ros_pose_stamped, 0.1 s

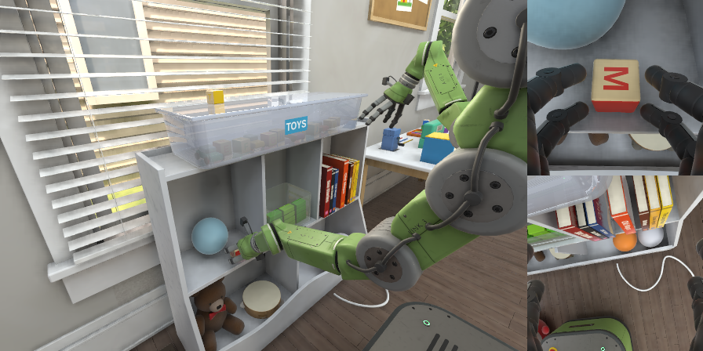R 498 -363 791, 49 10 -87, -15 -97 -20, 126, tips 18 -74 147, 18 74 147, -18 74 147, -18 -74 147. L 640 210 409, 77 0 -64, 0 -100 0, 46, tips 18 31 146, 18 -31 146, -18 -31 146, -18 31 146. Camera 37 581 970, 72 -58 -38, -64 -77 -3
right_pose: {position: {x: 0.4976, y: -0.3626, z: 0.7915}, orientation: {x: -0.961, y: 0.097, z: -0.245, w: 0.077}}
right_gripper: {position: 0.1261}
right_thumb: {thumb_x: 0.0184, thumb_y: -0.0738, thumb_z: 0.1467}
right_index: {index_x: 0.0184, index_y: 0.0737, index_z: 0.1467}
right_middle: {middle_x: -0.0184, middle_y: 0.0737, middle_z: 0.1467}
right_ring: {ring_x: -0.0184, ring_y: -0.0737, ring_z: 0.1467}
left_pose: {position: {x: 0.6398, y: 0.2100, z: 0.4090}, orientation: {x: 0.906, y: -0.002, z: 0.424, w: 0.001}}
left_gripper: {position: 0.0463}
left_thumb: {thumb_x: 0.0185, thumb_y: 0.0311, thumb_z: 0.1460}
left_index: {index_x: 0.0184, index_y: -0.0312, index_z: 0.1460}
left_middle: {middle_x: -0.0184, middle_y: -0.0312, middle_z: 0.1462}
left_ring: {ring_x: -0.0184, ring_y: 0.0311, ring_z: 0.1461}

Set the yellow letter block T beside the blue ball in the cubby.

right_pose: {position: {x: 0.4972, y: -0.3628, z: 0.7917}, orientation: {x: -0.961, y: 0.097, z: -0.246, w: 0.077}}
right_index: {index_x: 0.0184, index_y: 0.0736, index_z: 0.1467}
right_middle: {middle_x: -0.0184, middle_y: 0.0736, middle_z: 0.1467}
left_pose: {position: {x: 0.6154, y: 0.2099, z: 0.4304}, orientation: {x: 0.905, y: -0.002, z: 0.425, w: 0.001}}
left_gripper: {position: 0.0519}
left_thumb: {thumb_x: 0.0185, thumb_y: 0.0340, thumb_z: 0.1460}
left_index: {index_x: 0.0184, index_y: -0.0340, index_z: 0.1460}
left_middle: {middle_x: -0.0184, middle_y: -0.0341, middle_z: 0.1462}
left_ring: {ring_x: -0.0184, ring_y: 0.0339, ring_z: 0.1461}
